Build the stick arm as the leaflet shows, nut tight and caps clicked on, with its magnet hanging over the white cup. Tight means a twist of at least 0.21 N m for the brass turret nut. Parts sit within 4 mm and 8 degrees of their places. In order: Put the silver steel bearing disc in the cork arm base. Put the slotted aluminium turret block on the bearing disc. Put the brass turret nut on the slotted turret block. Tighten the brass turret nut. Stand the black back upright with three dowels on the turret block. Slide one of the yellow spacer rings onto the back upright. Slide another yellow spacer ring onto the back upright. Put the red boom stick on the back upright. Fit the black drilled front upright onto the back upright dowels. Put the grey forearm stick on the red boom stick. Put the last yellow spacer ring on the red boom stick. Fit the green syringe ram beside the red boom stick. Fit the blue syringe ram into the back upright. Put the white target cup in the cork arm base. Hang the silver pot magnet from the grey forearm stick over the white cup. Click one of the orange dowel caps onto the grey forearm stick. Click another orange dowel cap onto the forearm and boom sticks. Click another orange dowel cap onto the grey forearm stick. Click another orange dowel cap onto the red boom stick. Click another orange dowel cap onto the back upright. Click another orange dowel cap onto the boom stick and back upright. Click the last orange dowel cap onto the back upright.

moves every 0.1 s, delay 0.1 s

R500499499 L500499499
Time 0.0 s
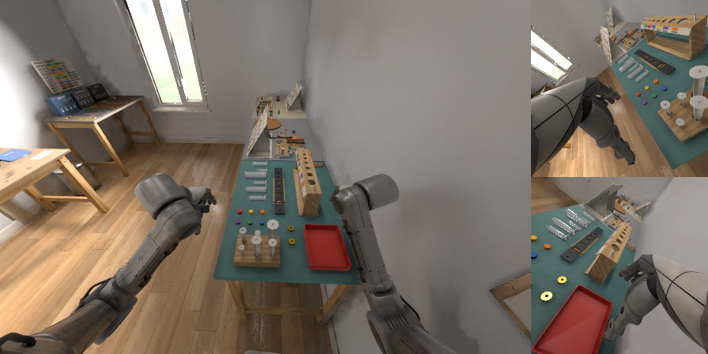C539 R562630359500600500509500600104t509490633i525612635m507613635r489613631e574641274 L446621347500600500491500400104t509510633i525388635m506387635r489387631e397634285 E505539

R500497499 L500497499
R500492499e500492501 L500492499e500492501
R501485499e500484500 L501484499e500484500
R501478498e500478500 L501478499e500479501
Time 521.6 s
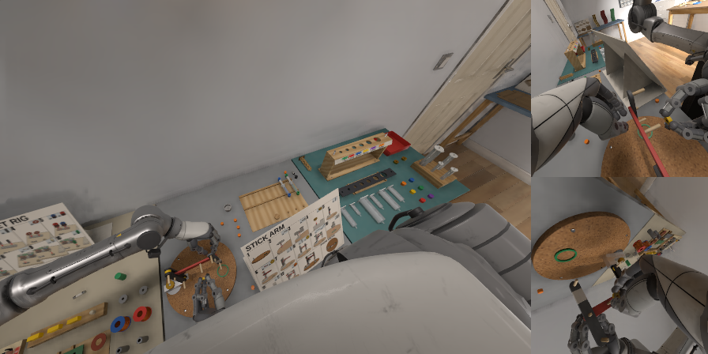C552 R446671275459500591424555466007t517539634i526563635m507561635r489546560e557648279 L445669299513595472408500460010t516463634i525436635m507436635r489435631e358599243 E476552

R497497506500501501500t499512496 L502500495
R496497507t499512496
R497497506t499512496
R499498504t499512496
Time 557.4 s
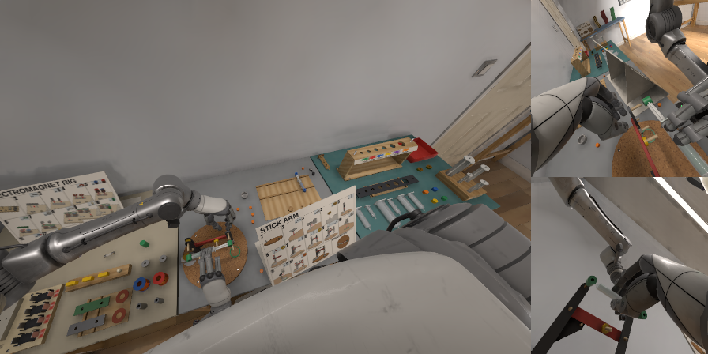C552 R449657293473514595498401514010t516537634i526563636m507563636r489546560e541649267 L458657315506598480404500472011t516463634i525436636m507436635r489435631e366597263 E476552

R501499500t497512496
R501499501t497512496
Rt497512496m499495497
R501500501t497512496
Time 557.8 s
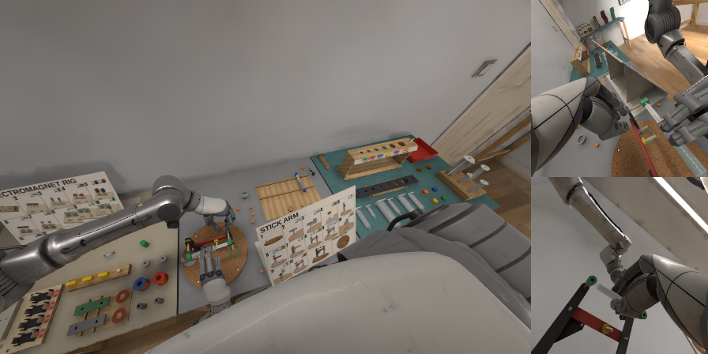C552 R449657294473514595498401514010t516537634i526563636m507563636r489546560e541649267 L458657315506598480404500472011t516463634i525436636m507436635r489435631e366597262 E476552

Rt497512496
R500499500t497512496
R500499500t497512496
R500499500t497512496m500496499
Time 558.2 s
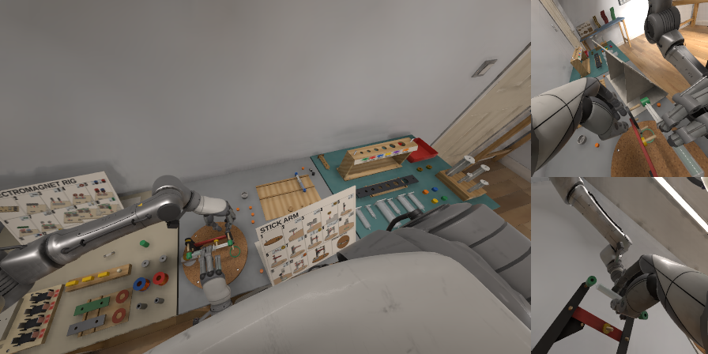C552 R448657294473514595498401514010t516537634i526563636m506563635r489546560e541649267 L458657315506598480404500472011t516463634i525436636m507436635r489435631e366597262 E476552

R501498500t497512496
Rt496512496
R502499501t496512496m500495498
Rt496512496
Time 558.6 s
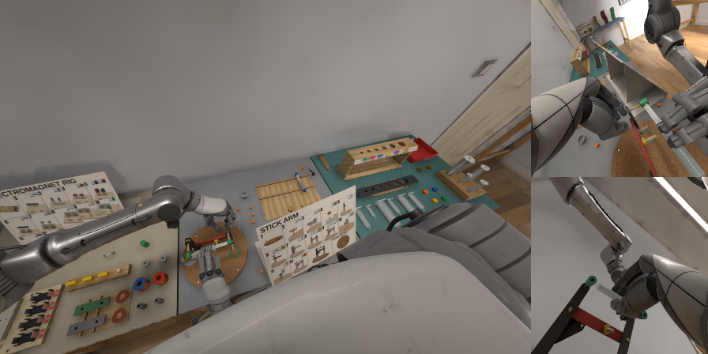C552 R448657294473514595498401514010t516537634i526563636m506564635r489546560e541649267 L458657315506598480404500472011t516463634i525436636m507436635r489435631e366597262 E476552

R501500500t496512496
R501500500t496512496
R501500500t496512496
R501500500t496512496
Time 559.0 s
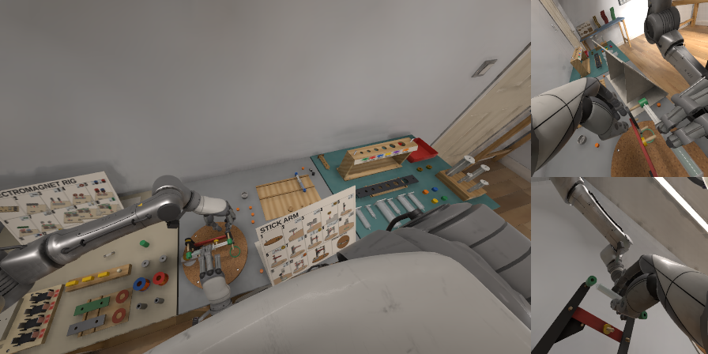C552 R448657295473514595498401514010t516537634i526563636m507563635r489546560e541649268 L458657315506598480404500472011t516463634i525436636m507436635r489435631e366597262 E476552

R500499501t496512496
Rt496512496
Rt496512496
R501499500t496512496
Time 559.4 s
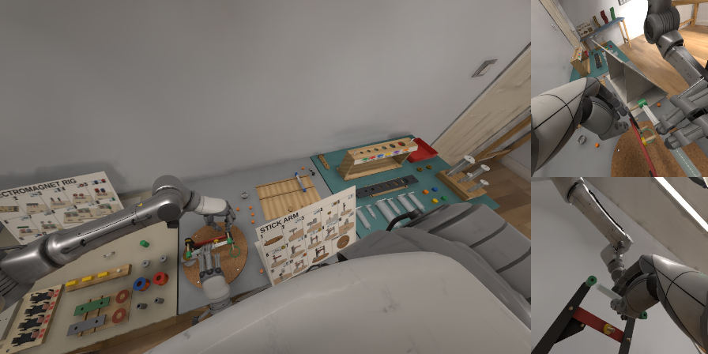C552 R448657295473514595498401514010t516537634i526563636m507563635r489546560e541649268 L458657315506598480404500472011t516463634i525436636m507436635r489435631e366597262 E476552

Rt496512496
Rt496512496
Rt496512496
Rt496512496
Rt496512496
R501500499500499500500t496512496i499494498 L501500499
R501500499498499500500t496512496 L500500499
Rt496512496
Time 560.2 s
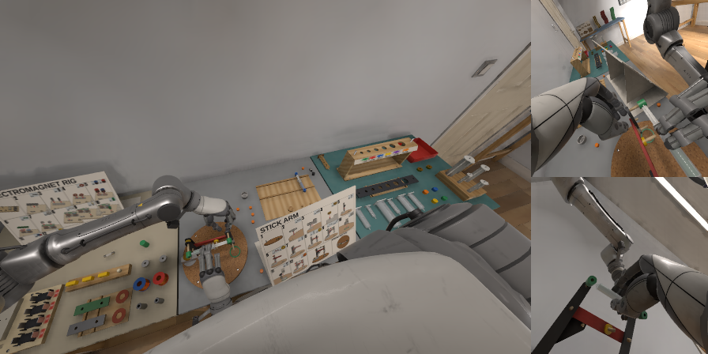C552 R448657295472515595498401516010t516537634i526563636m507563635r489546560e541649268 L458657315506598480404500472011t516463634i525436636m507436635r489435631e366597262 E476552

R501499500t496512496
Rt496512496
Rt496512496
R501499500500501500500t496512496 L501500500
R501500500t496512496
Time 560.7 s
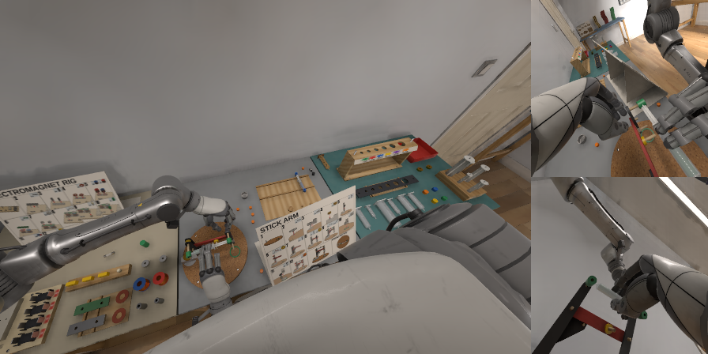C552 R448657295472516595498401516010t516537634i526563636m507563635r489546560e541649268 L457657315506598480404500472011t516463634i525436636m507436635r489435631e366597262 E476552

R500500500t496512497 L501499499
Rt496512497
R500499500t496512496
Rt496512496
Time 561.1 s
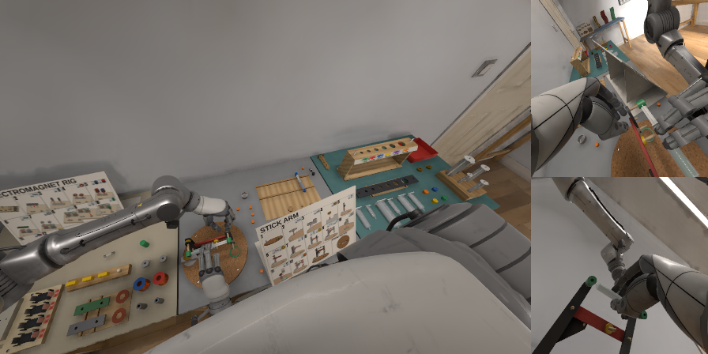C552 R448657296473516595498401516010t516537634i526563636m507563635r489546560e541649268 L457657315506598480404500472011t516463634i525436636m507436635r489435631e366597262 E476552

R501498500500501500500t496512496
Rt495512496
R502499500t495512496
Rt495512496
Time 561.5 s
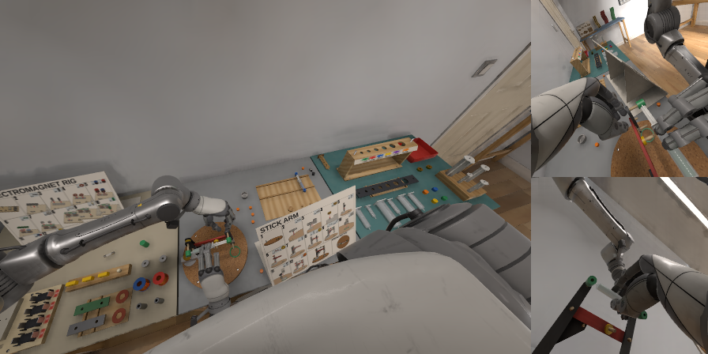C552 R447657296474516595498401516010t516537634i526563636m507563635r489546560e541649268 L457657315506598480404500472011t516463634i525436636m507436635r489435631e366597262 E476552

R501500501t495512496
R501500501500501501500t495512496
R500500500t495512496
R500499500500501500500t495512496
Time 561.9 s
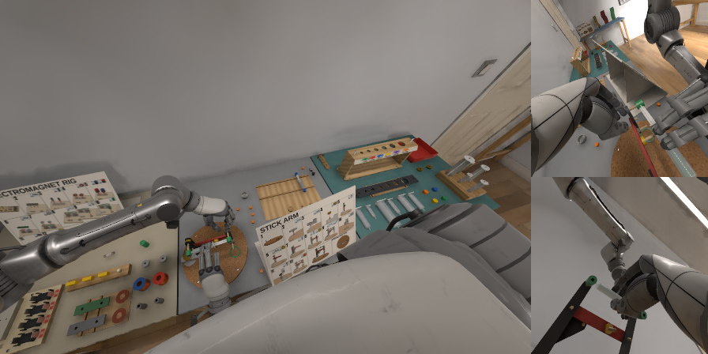C552 R447657296474516595499401516010t516537634i526563636m507563635r489546560e540649268 L457657315506598480404500472011t516463634i525436636m507436635r489435631e366597262 E476552

Rt495512496
Rt495512496
R501499500500501500500t495512496
Rt495512496
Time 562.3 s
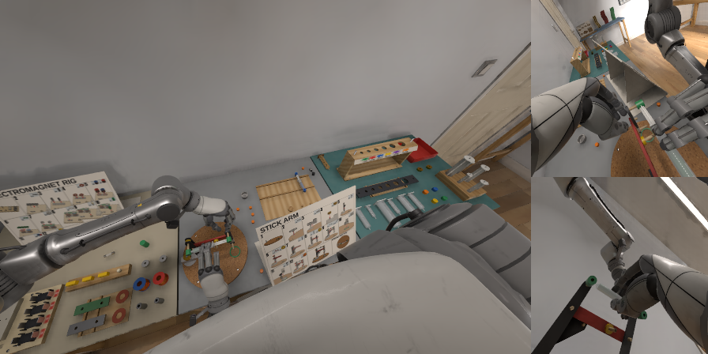C552 R447657297475516596499401516010t516537634i526563636m507563635r489546560e539649267 L457657315506598480404500472011t516463634i525436636m507436635r489435631e366597262 E476552

Rt495512496
Rt495512496
Rt495512496
Rt495512496
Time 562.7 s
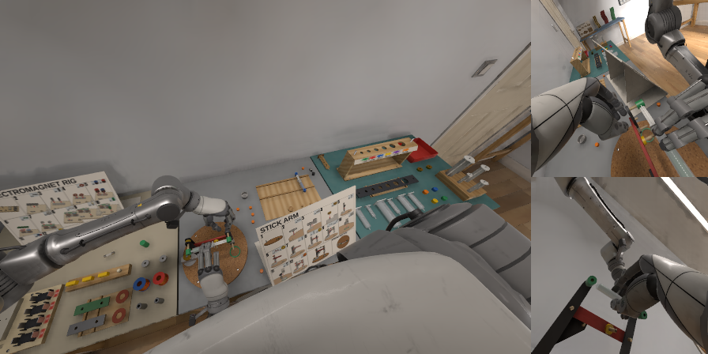C552 R447657297476516596499401516010t516537634i526563636m507563635r489546560e539649267 L457657315506598480404500472011t516463634i525436636m507436635r489435631e366597262 E476552

Rt495512496
R501500500t495512496
R501500501499500501500t495512496
R501499502t495512496
R500499502t495512496
R500499502t495512496
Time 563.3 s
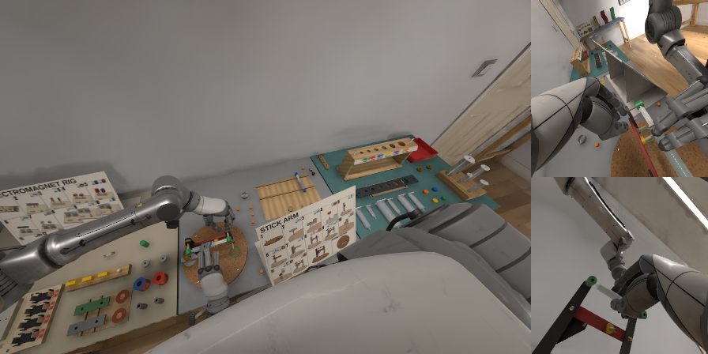C552 R447657297476517596499402517010t516537634i526563636m507563635r489546560e539649267 L457657315506598480404500472011t516463634i525436636m507436635r489435631e366597262 E476552

R500499503t495512496
R500499503t495512496
R500499503t495512496
R500499503t495512496
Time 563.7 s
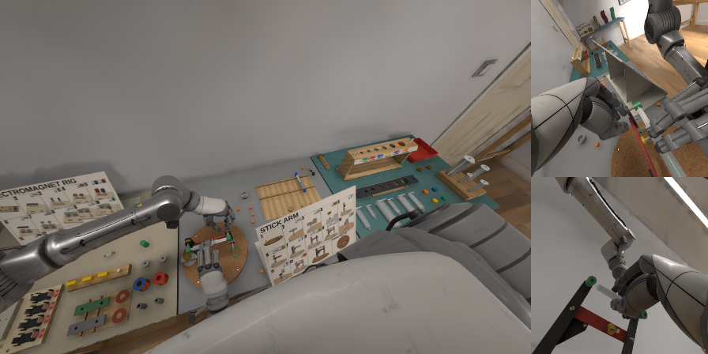C552 R447657299476517596499402517010t516537634i526563636m507563635r489546560e539649268 L457657315506598480404500472011t516463634i525436636m507436635r489435631e366597262 E476552

R500500503t495512496i499495498
R500500502500501500500t495512496m500494497
R500499502t495512496
R500499502t495512496
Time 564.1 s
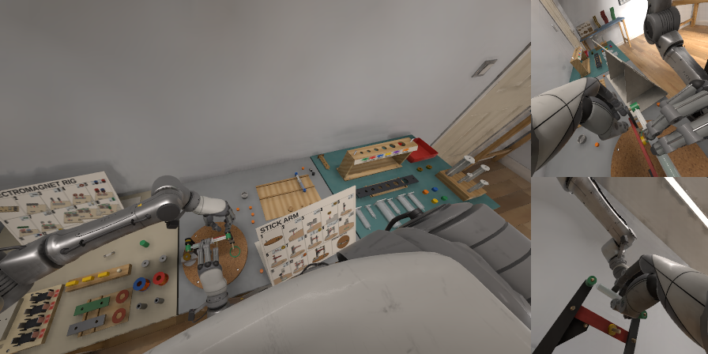C552 R446657300477517596500402517010t516537634i526563635m507563635r489546560e538649268 L457657315506598480404500472011t516463634i525436636m507436635r489435631e366597262 E476552

R500499502t495512496m499495498
Rt495512496
Rt495512496
Rt495512496
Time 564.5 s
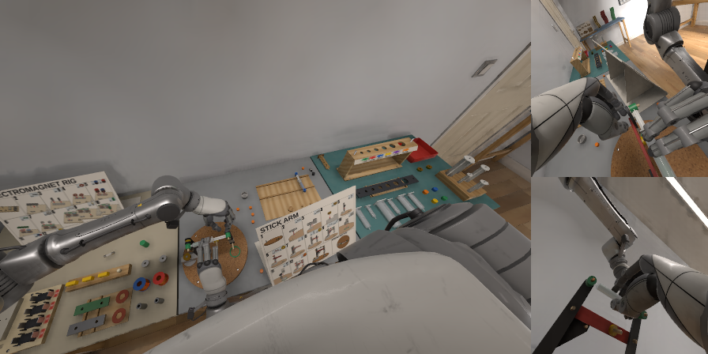C552 R446657301477517596499402517010t516537634i526563635m506563635r489546560e538649269 L457657315506598480404500472011t516463634i525436636m507436635r489435631e366597262 E476552

Rt495512496
Rt495512496
Rt495512496
Rt495512496
Rt495512496
Rt495512496
Rt497507498i500497499m500497499
Rt500501500i500499500m500499500
Rt500499500i500501500m500501500
hold
R501500500t500499500i500501500m500501500
Ri500501500m500501500
Rt499496500i500505500m500505500
Rt499495500i500507500m500507500r500498505
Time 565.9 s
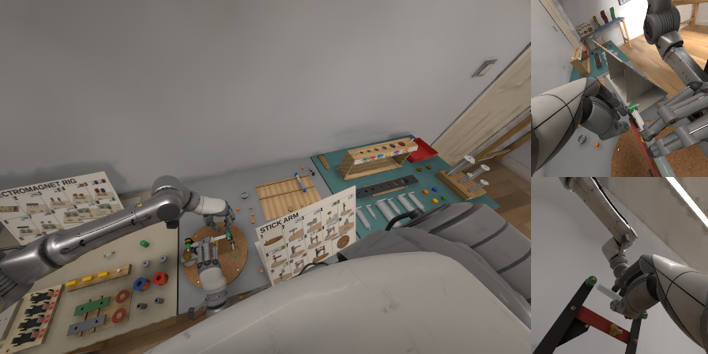C552 R446657301477517596500402517015t516534634i526565636m506565635r489546560e538649269 L457657315506598480404500472011t516463634i525436636m507436635r489435631e366597262 E476552

Rr500497507
Rm500503500r500497507
Rr500499506
hold
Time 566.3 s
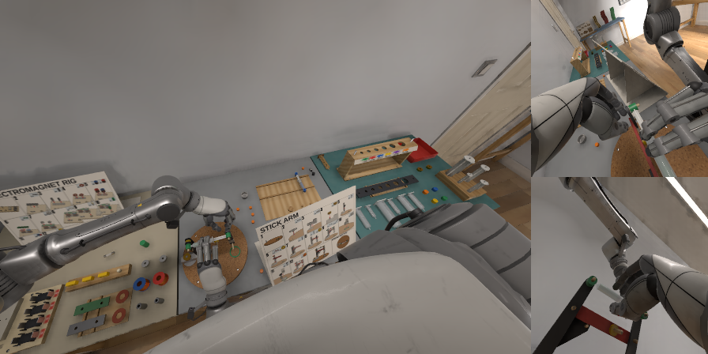C552 R446657301477517596500402517026t515530634i526571636m507572635r489543567e538649269 L457657315506598480404500472011t516463634i525436636m507436635r489435631e366597262 E476552

R502499497
R504499493r500500501
R505499487 L501499500
R507499480 L500499503e500496504
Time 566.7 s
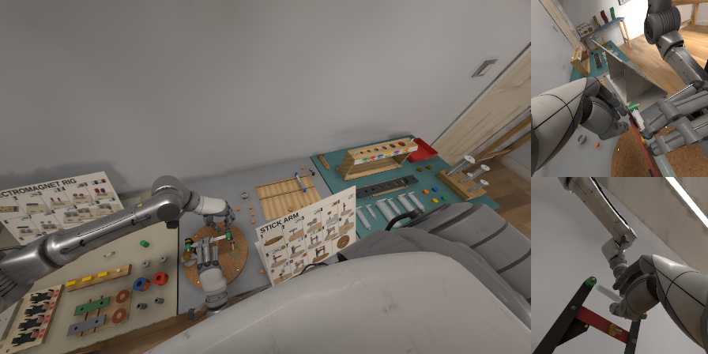C552 R446657300477517596499402518026t515530634i526572636m507572635r489543571e538649268 L457657315506598480404500472011t516463634i525436636m507436635r489435631e366597262 E476552

R507499480 L500499504
R505499488
hold
hold
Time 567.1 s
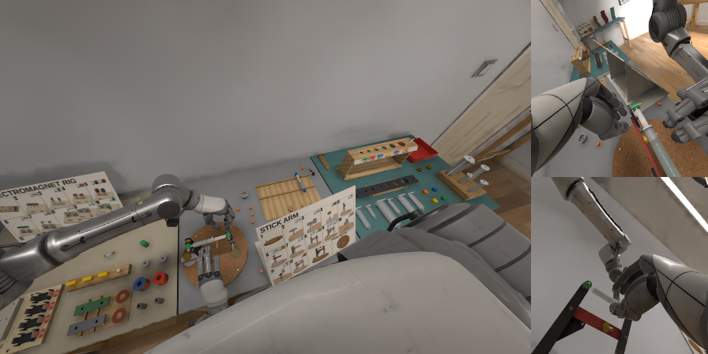C552 R448657293477517596499402517026t515530634i526572636m507572635r489543571e539649264 L457657316506598480404500472011t516463634i525436636m507436635r489435631e366596263 E476552

hold
hold
R511493492499499496500
R521484486499497492500t500502500i499498500m500498500
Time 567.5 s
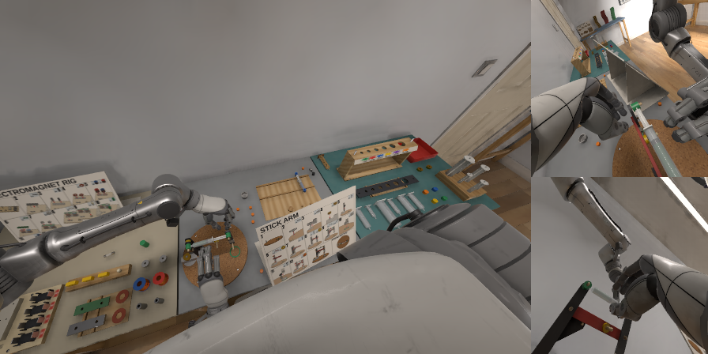C552 R448657293477517596499402517026t515530634i526572636m507572635r489543571e540649264 L457657316506598480404500472011t516463634i525436636m507436635r489435631e366596263 E476552

R531474494500497490500t500505499m500498499
R537467507502497489500t500501500m500499500
R538463517503497490500
R536463521504497491500
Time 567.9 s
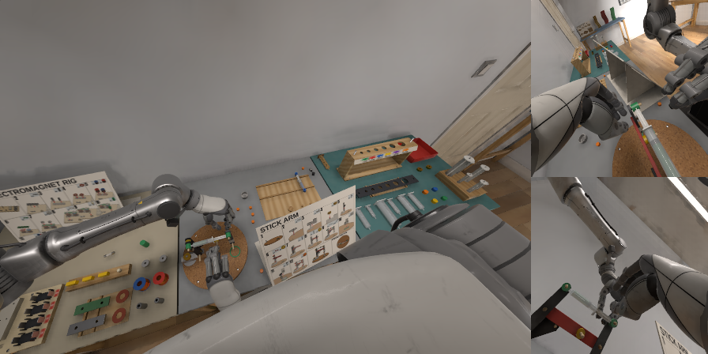C552 R459647291476522595485403518021t516533634i525570636m507570635r489543571e557649268 L457657316506598480404500472011t516463634i525436636m507436635r489435631e366596264 E476552

R535463522505497491500
R535463523506497491500
R535464524505498492500
R536465525505498492500m500499500
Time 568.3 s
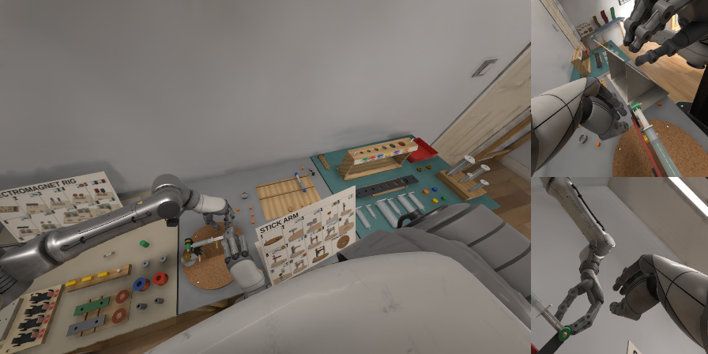C552 R476630302474521594468406512023t515531634i525570636m507571635r489543571e581642282 L457657316506598480404500472011t516463634i525436636m507436635r489435631e366596263 E476552

R536467528505498491500e543471534
R536471531504498489500e544464536
R535476535502498487500
R535480536502497486500
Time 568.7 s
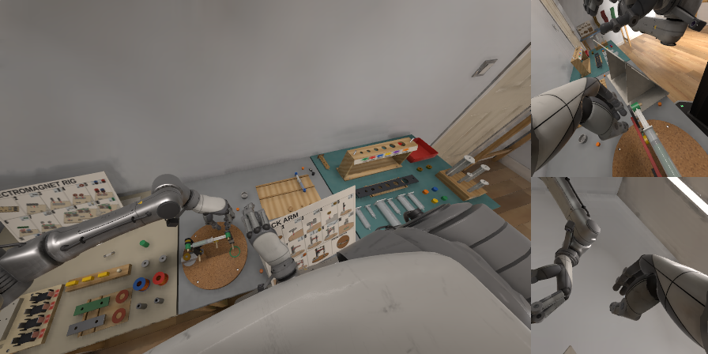C552 R490617314474521594454412507023t515531634i525570636m507570635r489543571e600627296 L457657316506598480404500472011t516463634i525436636m507436635r489435631e365596263 E476552

R535485538501497485500
R534489540500497484500e543433531
R531494541499497483500e537428528
R529499542498498482500e531426522
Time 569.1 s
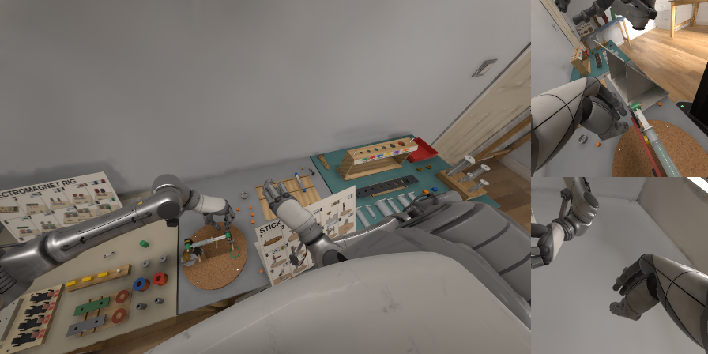C552 R503612329474526593437423504023t515531634i525570636m507570635r489543571e615606306 L457657316506598480404500472011t516463634i525436636m507436635r489435631e365596263 E476552

R528504542497498482500e524427516
R526507541497498482500
R524510541496498482500
R522512540496497482500
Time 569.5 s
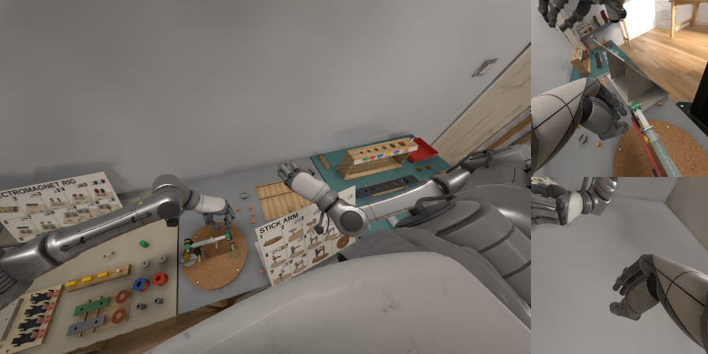C552 R516614348479536591418443504023t515531634i525570636m507570635r489543571e626575313 L457657316506598480404500472011t516463634i525436636m507436635r489435631e365596263 E476552

R521514540495497482500
R520516540495498481500
R519517539495498481500
R519518537494497482500
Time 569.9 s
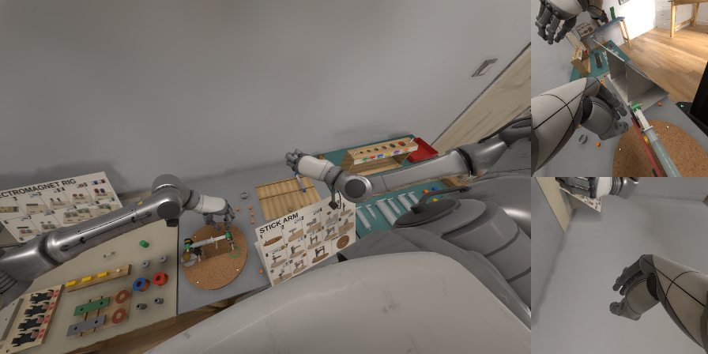C552 R525621366487547587406467503023t515531634i525570636m507570635r489543571e628557314 L457657316506598480404500472011t516463634i525436636m507436635r489435631e365596263 E476552

R518519536493497483500
R518520536492497483500
R517522535492497483500
R516523534491497484500e487497519 Le501501501
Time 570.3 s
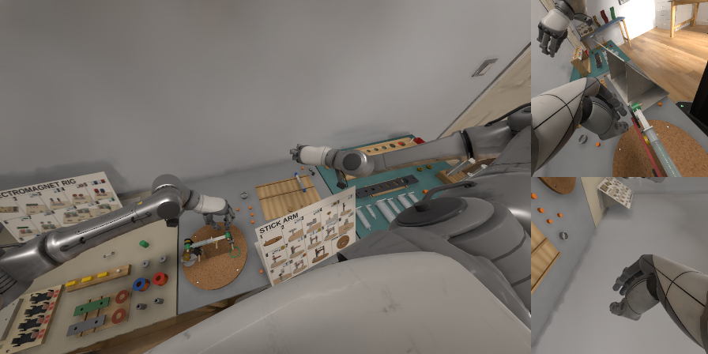C552 R534631382496558582400493501023t515531634i525570636m507570635r489543571e627552317 L457657316506598480404500472011t516463634i525436636m507436635r489435631e365596263 E476552

R515524531490497485500
R514525528488497485500
R512528524487498486500
R510529521486499488500
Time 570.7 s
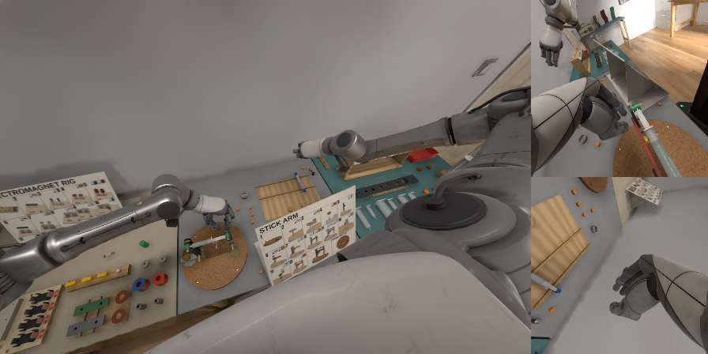C552 R541642396507569572401515495023t515531634i525570636m507570635r489543571e620550325 L457657316506598480404500472011t516463634i525436636m507436635r489435631e365596262 E476552

R509529516484500489500
R507529511483501491500
R504529505482502494500
R501530499481502496500
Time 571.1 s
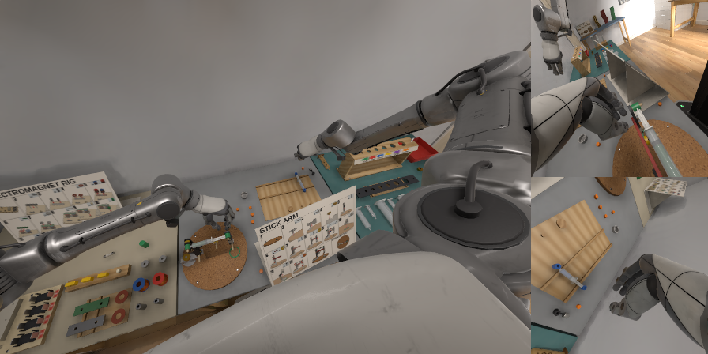C552 R546656403517582555405528488023t515531634i525570636m507570635r489543571e606545339 L457657316506598480404500472011t516463634i525436636m507436635r489435631e365596262 E476552

R499530496481503497500
R498531495482503497500
R498532495482503497500
R498534494481502497500e467537515
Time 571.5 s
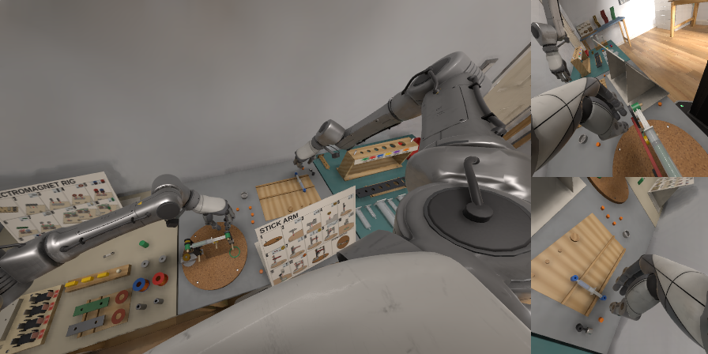C552 R546670402522593530405528484023t515531634i525570636m507570635r489543571e592550349 L457657316506598480404500472011t516463634i525436636m507436635r489435631e365596262 E476552

R497537495482501497500e468550511
R499540496483500496500e468558504
R499538496489499497500e472556500
R499532497495498498500e478545496
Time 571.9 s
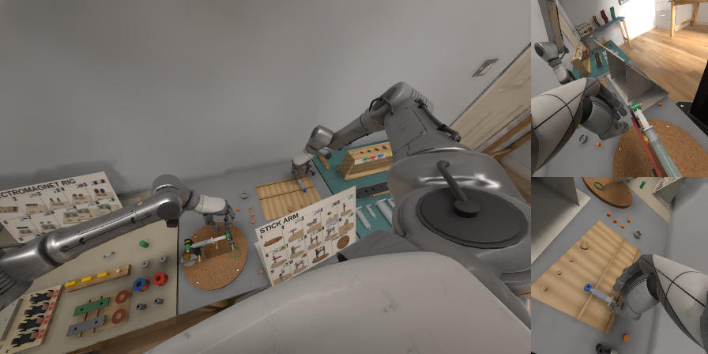C552 R546687399527596503406527477023t515531634i525570636m507570635r489543571e579569353 L457657315506598480404500472011t516463634i525436636m507436635r489435631e365596262 E476552

R499518497
R499505498500500499500
hold
hold
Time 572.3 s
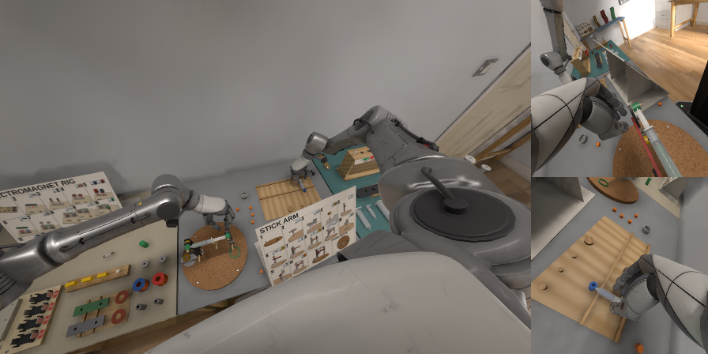C552 R546696398528596498407527474023t515531634i525570636m507570635r489543571e574580352 L457656315506598480404500472011t516463634i525436636m507436635r489435631e365596262 E476552

hold
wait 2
R499498498
hold
R499498498
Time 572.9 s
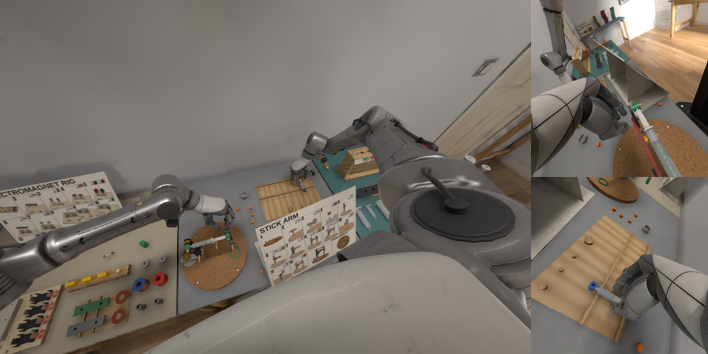C552 R546696399529596499407527474023t515531634i525570636m507570635r489543571e574580352 L457656315506598480404500472011t516463634i525436636m507436635r489435631e365596262 E476552

R499498499
hold
R499499498
R499505498
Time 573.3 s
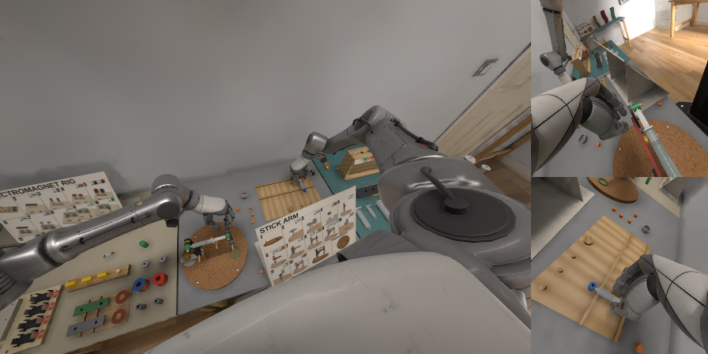C552 R545696399529596499407527475023t515531634i525570636m507570635r489543571e574580352 L457656315506598480404500472011t516463634i525436636m507436635r489435631e365596262 E476552

R499511499
R499512499501500500500
R500509499
R500508498
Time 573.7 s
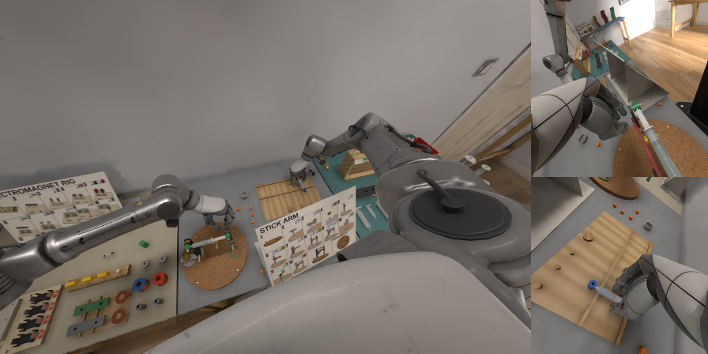C552 R545701399529596499407528475023t515531634i525570636m507570635r489543571e572585351 L457657315506598480404500472011t516463634i525436636m507436635r489435631e365596262 E476552

R500506498
R499503498
hold
hold
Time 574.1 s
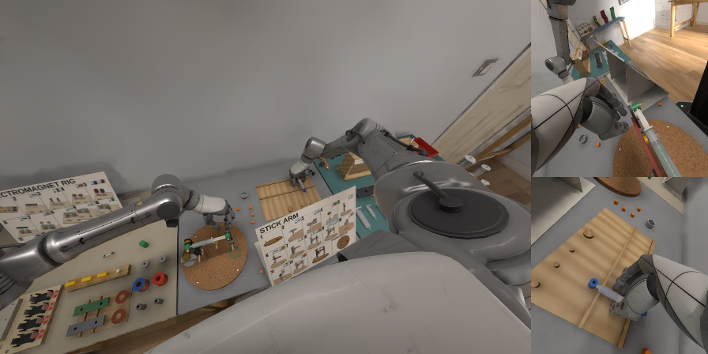C552 R545703399529596499407527475023t515531634i525570636m507570635r489543571e570588350 L457656315506598480404500472011t516463634i525436636m507436635r489435631e365596262 E476552

Rt500502500i500498500m500498500
Rt501505500i500495500m500495500
Rt501505500i500495500
Rt501505500i500494500m500495500
Rt501505500i500494500m500495500
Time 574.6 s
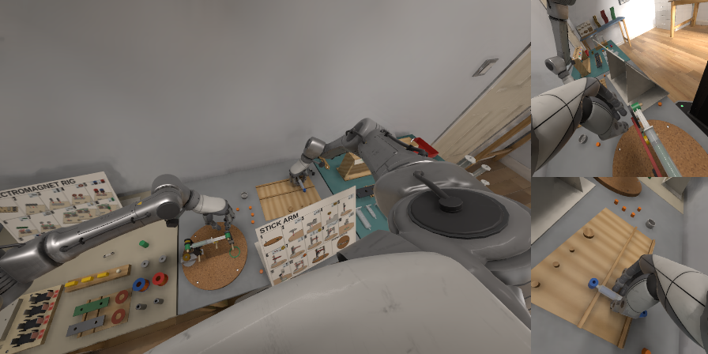C552 R545703399529596499407528475013t516535635i525565636m507565636r489543571e570588350 L457656315506598480404500472011t516463634i525436636m507436635r489435631e365596262 E476552

Rt500500499i500498500m500495500
Rt500504499i500498499m500499499
Rt501510497i499496498m500498498r500501499
Rt502515496i499494498m500496497r500500497
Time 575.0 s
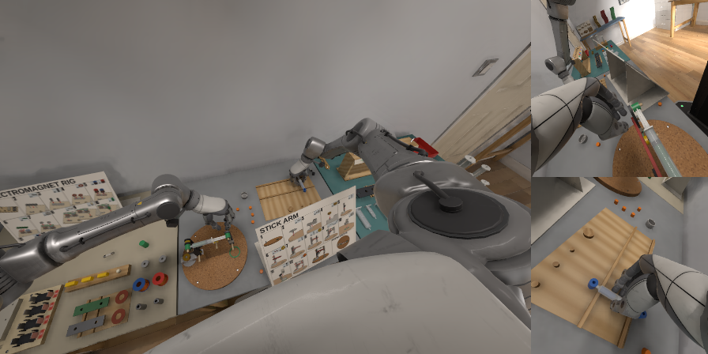C552 R545703399529596499407528475012t516535635i526563636m507563636r489543571e571588350 L457657315506598480404500472011t516463634i525436636m507436635r489435631e365596262 E476552

Rt501515496
Rt501514496i499493498m500494498r500500497
Rt501513496m499494497r500500497
Rt501513496i499492497r500500497
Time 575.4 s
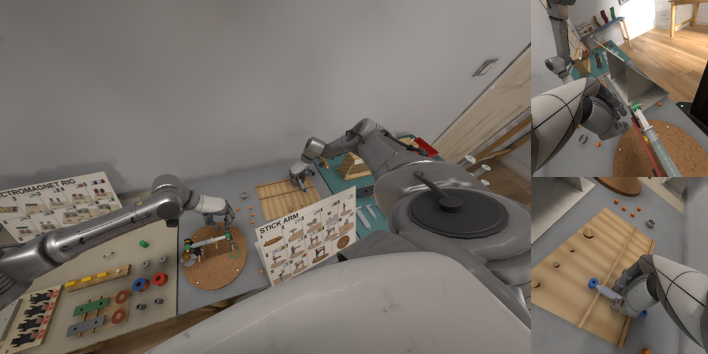C552 R545703399529596499407528475010t516537634i526563636m507564635r489543567e570588350 L457656315506598480404500472011t516463634i525436636m507436635r489435631e365596262 E476552

Rt501513496m499493497r500501497
Rt501513496r500501497
Rt501513496m500494498r500501497
Rt501513496r500501497
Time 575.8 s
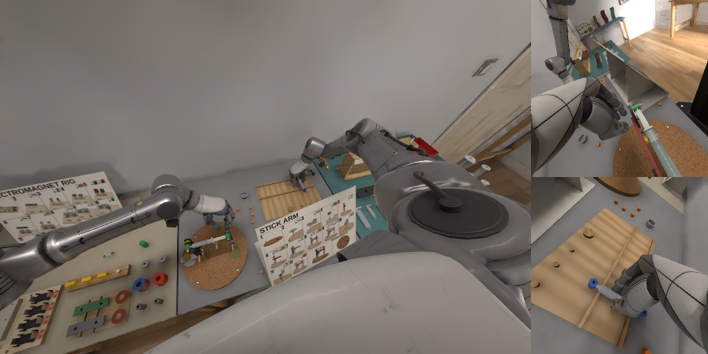C552 R545703399529596499407528475010t516537634i526563636m506563635r489544563e570588350 L457656315506598480404500472011t516463634i525436636m507436635r489435631e365596262 E476552

R500498498t501513496
R500494498t501513496r500501498
R500489498t501513496r500502499
R499482498t501513496
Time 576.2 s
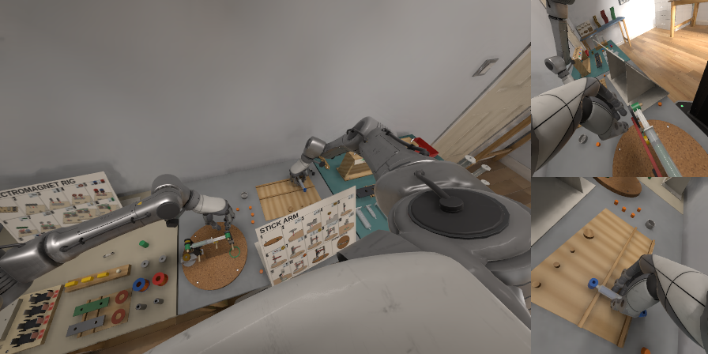C552 R545702399529596499407528475010t516537634i526563636m507563635r489545561e571587350 L457656315506598480404500472011t516463634i525436636m507436635r489435631e365596262 E476552

R500478499t501513496
R500484499
hold
hold
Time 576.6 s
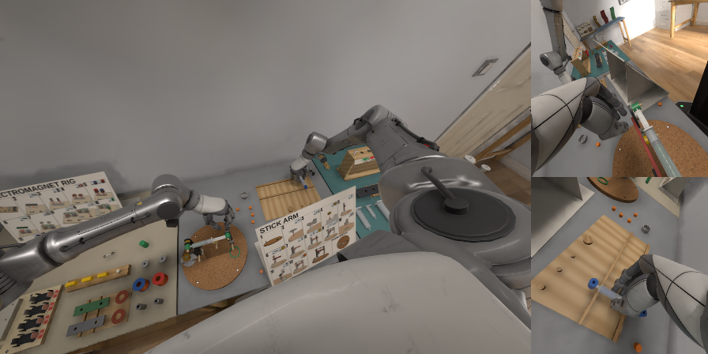C552 R545695399529596500407528475010t516537634i526563636m507563635r489547560e574579352 L457656316506598480404500472011t516463634i525436636m507436635r489435631e365596262 E476552

hold
hold
hold
R495482495502501502500 L498502505499500500500
R489466491505502505500 L496508512498500500500
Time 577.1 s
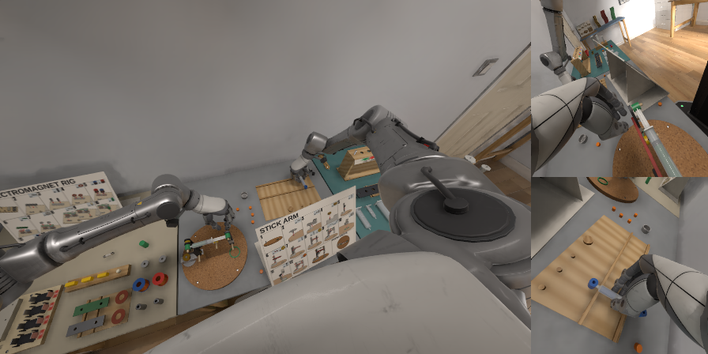C552 R545696399529596499407528475010t516537634i526563636m507563635r489547560e574580352 L457656315506598480404500472011t516463634i525436636m507436635r489435631e365596262 E476552

R480459486509504508500 L497522509495500499500
R472459480510505510500 L498533502493501498500
R466459477510504510500 L500527495494501498500
R463461476510504510500 L501514492497500499500
